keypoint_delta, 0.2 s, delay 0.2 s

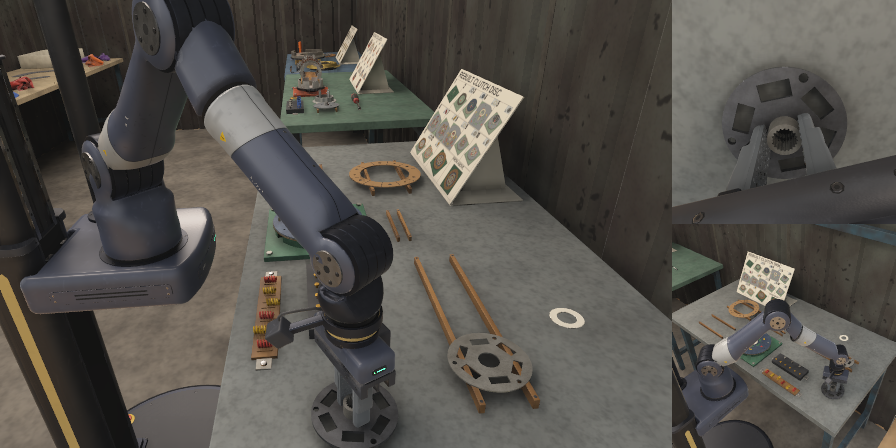R 8 474 417, 0 100 0, -49 0 87, 29. Base. Camera 498, -1 46 89, 100 3 0

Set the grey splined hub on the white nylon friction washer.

R499463501497500507504500493 B500500500
